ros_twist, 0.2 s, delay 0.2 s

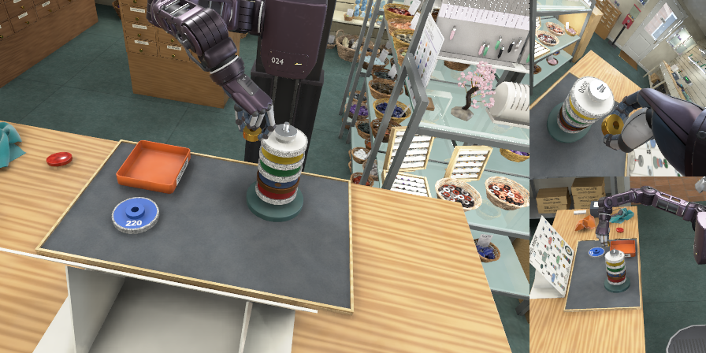R 574 -35 234, -1 0 -100, 23 97 0, 29, tips 13 18 104, 20 59 105, 5 60 105, -8 35 47, -18 35 43. Base. Camera 1192 36 661, -75 -4 -66, -14 99 10

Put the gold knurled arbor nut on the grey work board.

twist: {linear: {x: 0.041, y: -0.063, z: -0.220}, angular: {x: 0.01, y: 0.02, z: -0.55}}
gripper: {position: 0.014}
thumb: {thumb_x: 0.000, thumb_y: 0.000, thumb_z: 0.000}
index: {index_x: 0.000, index_y: 0.000, index_z: 0.000}
middle: {middle_x: 0.000, middle_y: 0.000, middle_z: 0.000}
ring: {ring_x: 0.000, ring_y: 0.005, ring_z: 0.001}
little: {little_x: 0.000, little_y: 0.000, little_z: 0.000}
cmd_vel: {linear: {x: 0.000, y: 0.000}, angular: {z: 0.00}}
